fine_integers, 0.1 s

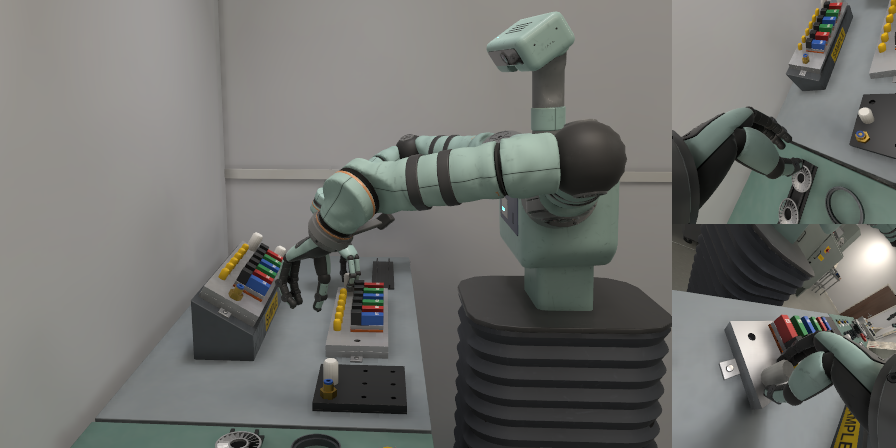R 420 -221 52, 0 1 -100, -48 88 0, 32, tips 12 17 104, 18 61 105, 3 61 105. L 452 397 218, 0 0 -100, -86 51 0, 25, tips 13 -21 105, 18 -58 105, 3 -58 105. Base. Camera 344 1320 549, 7 -97 -22, -100 -7 0
41980,-22090,5156,-7757,30389,98,3182,1245,1671,10445,1773,6117,10524,298,6110,10497,45198,39734,21828,15587,-27246,2,2457,1283,-2060,10466,1763,-5772,10494,300,-5781,10530,0,0,0

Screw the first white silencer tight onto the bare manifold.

41955,-22027,5085,-14537,27875,1,3222,1258,1621,10446,1769,6133,10522,300,6091,10491,45187,39789,21812,15583,-27242,26,2500,1305,-2052,10386,1760,-5756,10493,302,-5857,10530,3,-10,0
